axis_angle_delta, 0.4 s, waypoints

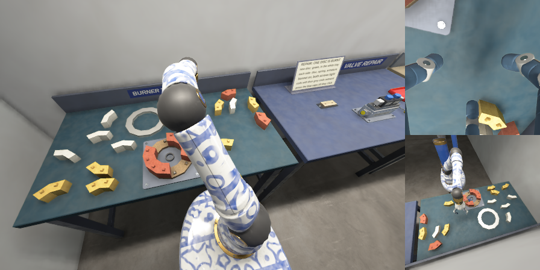R 581 62 117, 9 -2 -100, 96 -26 9, 77, tips 0 -47 147, 40 23 147, -40 23 147. Base. Camera 14 135 653, 61 -14 -78, -22 -98 0

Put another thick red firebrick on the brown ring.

position: 10.7 -11.8 -1.2; rotation: -0.26 -0.39 0.88 20.0; gripper: 7.7; thumb: 0.0 0.0 0.0; index: 0.0 0.0 0.0; middle: 0.0 0.0 0.0
base: 0.0 0.0 0.0
